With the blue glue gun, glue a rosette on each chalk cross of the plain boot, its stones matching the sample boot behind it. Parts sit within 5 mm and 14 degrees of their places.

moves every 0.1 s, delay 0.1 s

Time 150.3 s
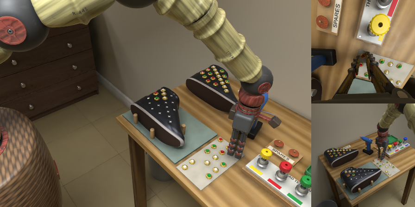C539 R567667396500600500447500415019e489528378

R494478503
R485465510500499499500
R474459517499499499500
R464457524498499498500
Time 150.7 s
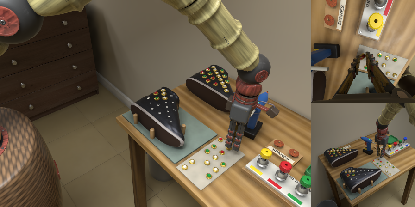C539 R561654400501600500448501415019e482515380

R456460529497498498500
R451466532497498499500
R448474535498498499500
R445484536498498499500
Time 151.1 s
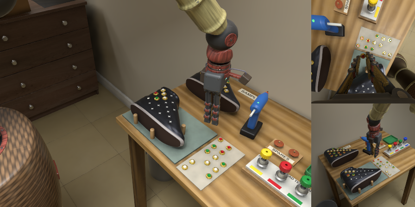C539 R541640414505600496450499413019e467497387

R444491537498498498500
R443496537498498498500
R443498537498498499500
R444499536498497499500
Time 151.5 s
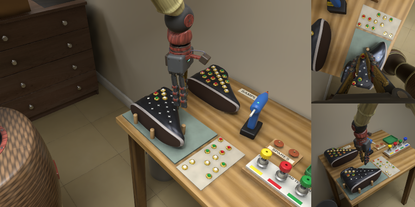C539 R517637431509599493453498412019e452490397

R445500535499498498500
R449503532499498499500
R456506527499498499500
R471509519
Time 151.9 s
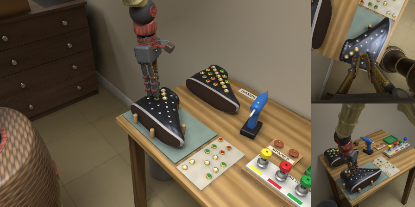C539 R495639446513599490456497410019e440487407

R483511510
R493508503
R499504499
R500500498500500500500
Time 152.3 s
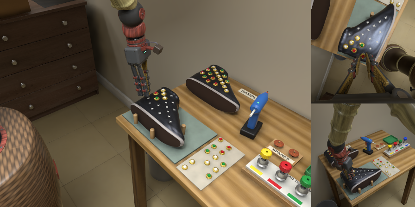C539 R491643449513599490456497410019e440489410

hold
hold
hold
hold
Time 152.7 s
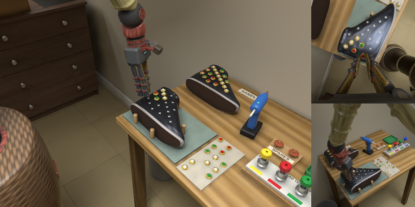C539 R490643449513599490456497410019e440490410

R501499498
R501499497
hold
hold
hold
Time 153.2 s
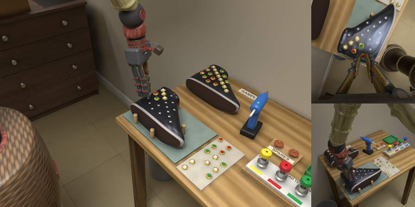C539 R491643449513599490456497410019e440490410

R501502499
R502506498
R501507497
R500504498500500500510
R500502498500500500505
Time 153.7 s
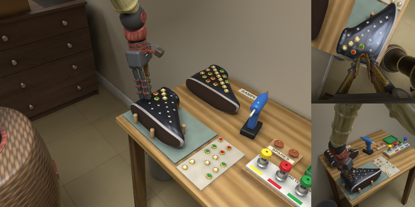C539 R492646448513599490456496410019e442492411

hold
hold
hold
hold
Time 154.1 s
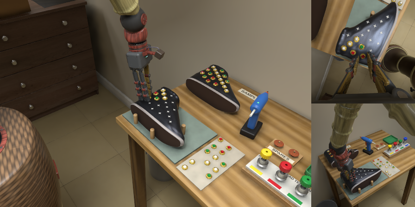C539 R492647448513599490456496410029e442492411

hold
hold
hold
hold
hold
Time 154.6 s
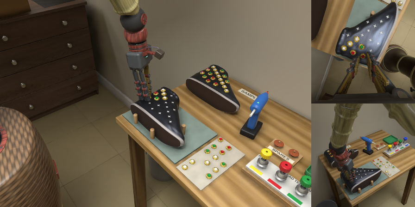C539 R492647448513599490456496410024e442492411

hold
R498489500
R499480501500500499540
R506477500499500497540
R516482497497501495540
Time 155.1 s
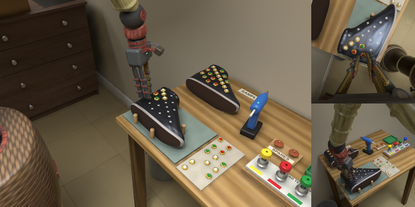C539 R492642449514598490456497410024e439488410

R534489495495503491540
R549496493493503487540
R559499492491503484537
R563499491490504482500
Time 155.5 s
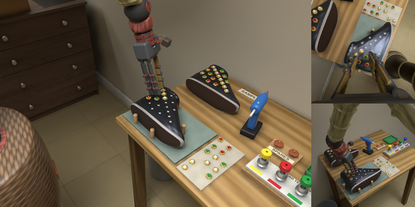C539 R508638446527594480452496412048e444494412

R565498491489504481500
R565498490489504481500
R565498490490504480500
R565498490490504480500
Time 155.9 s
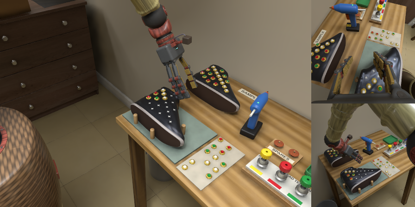C539 R537638443548580464446495416072e453508418

R565500489490504481500
R563504488490503481500
R555509486491503483500
R545513485492502485500
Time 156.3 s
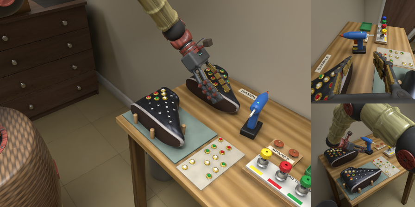C539 R565640438564558450440497420072e465529422

R531513486495501489500
R516511489497500493500
R506504494
hold
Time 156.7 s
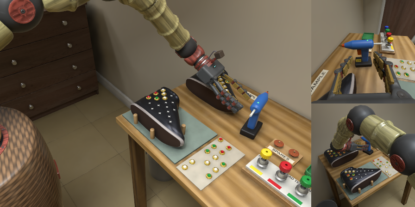C539 R577645433569546444438499422072e469540422

hold
hold
hold
hold
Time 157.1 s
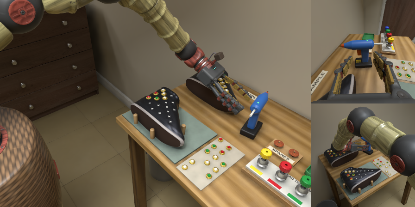C539 R577645433570545444438500422072e469541422

R505503492500499500500
R511507486500498500500
R516510482501498500500
R519510482501498500471
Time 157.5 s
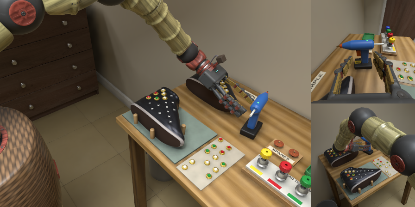C539 R580648429571545446439499421072e472543420

R517509484
R513507488
R507503493
hold
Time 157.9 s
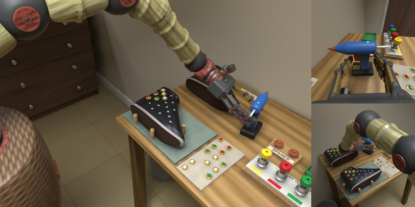C539 R587653424571546447440500420071e476547416

hold
hold
hold
hold
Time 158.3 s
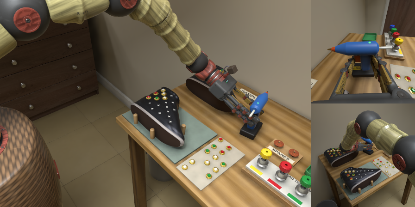C539 R587652424571546447440500420047e476547417

hold
R498490498499499500500
R495480499497499501500
R490463501494499504500
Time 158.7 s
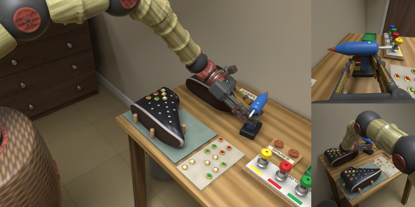C539 R587651423572545447441498419046e475544416

R482455501491498507500
R470456502486497510500
R459465502481496514500
R452475504477496515500
